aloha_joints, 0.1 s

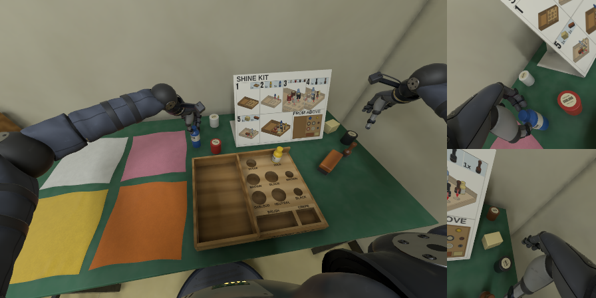R joints 36 84 -26 80 -116 68 -146, 500 -669 162, 0 1 -100, 77 -64 0, 96, tips 15 -12 123, 21 106 124, 4 106 125, -13 107 122, -28 104 102. L joints 86 20 -90 79 66 -57 36, 646 -2 108, 0 0 -100, -87 50 0, 30, tips 15 -23 124, 24 -69 125, 6 -68 126, -10 -40 66, -21 -39 60. Torso joints 634. Base. Head -12 49. Camera 127 -17 543, 65 -14 -75, -21 -98 0
[1.501, 0.350, -1.562, 1.380, 1.148, -0.990, 0.622, 0.31, 0.015, -0.023, 0.124, 0.024, -0.069, 0.125, 0.006, -0.068, 0.126, -0.010, -0.040, 0.066, -0.021, -0.039, 0.060, 0.622, 1.468, -0.446, 1.388, -2.032, 1.184, -2.544, 1.00, 0.015, -0.012, 0.123, 0.021, 0.106, 0.124, 0.004, 0.106, 0.125, -0.013, 0.107, 0.122, -0.028, 0.104, 0.102, 0.634, 0.000, 0.000, 0.000, -0.210, 0.847]

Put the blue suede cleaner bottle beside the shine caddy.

[1.501, 0.349, -1.562, 1.380, 1.148, -0.990, 0.622, 0.23, 0.015, -0.027, 0.124, 0.024, -0.064, 0.125, 0.006, -0.062, 0.126, -0.010, -0.040, 0.066, -0.021, -0.039, 0.059, 0.622, 1.468, -0.446, 1.388, -2.032, 1.184, -2.544, 1.00, 0.015, -0.012, 0.123, 0.021, 0.106, 0.124, 0.004, 0.106, 0.125, -0.013, 0.107, 0.122, -0.028, 0.104, 0.102, 0.634, 0.000, 0.000, 0.000, -0.210, 0.847]
